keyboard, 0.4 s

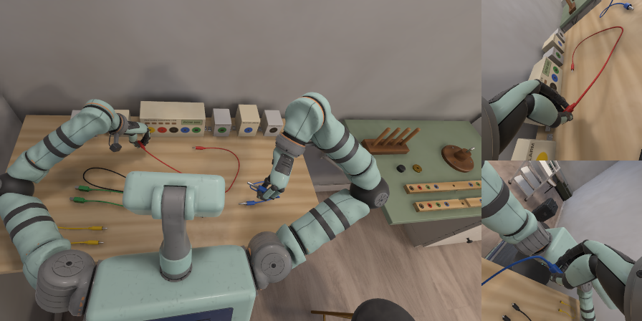R 161 546 299, -25 97 5, -19 0 -98, 9, tips 13 28 104, 18 50 105, 4 50 105. L -192 764 549, 1 100 0, -75 0 -66, 6, tips 13 -29 104, 17 -48 105, 3 -48 105. Base. Camera 1653, 16 81 56, 98 -19 0

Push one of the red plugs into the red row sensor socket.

R> x9 L> a100 f3 s8 e20 x6
